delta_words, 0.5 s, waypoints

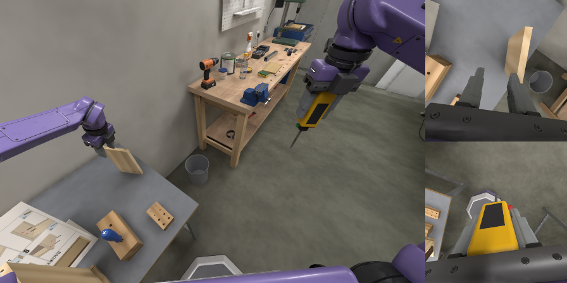R 261 241 324, 0 100 1, 100 0 -5, 46. L -440 488 395, -25 97 4, 22 2 97, 39. Base. Camera 761, 0 74 67, 100 0 0

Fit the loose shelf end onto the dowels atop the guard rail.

R up 1 near 1 close 10 L left 33 down 40 away 60 tipaway 2 ccw 4 tipleft 5 B500500500
